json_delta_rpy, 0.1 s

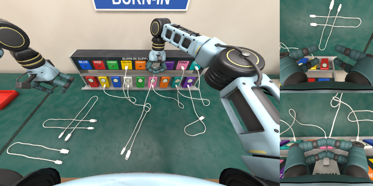R 561 -86 177, -17 0 -98, 1 100 0, 0, tips 19 -4 107, 19 4 108, -19 5 109, -19 -5 109. L 398 347 212, 0 0 -100, -1 100 0, 34, tips 19 25 110, 19 -25 109, -19 -25 109, -19 25 110. Base. Head 0 50. Camera 126 2 521, 64 0 -77, 0 -100 0

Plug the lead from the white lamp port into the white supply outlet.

{"right": {"position": {"x": 0.5, "y": 0.2, "z": 0.1}}}
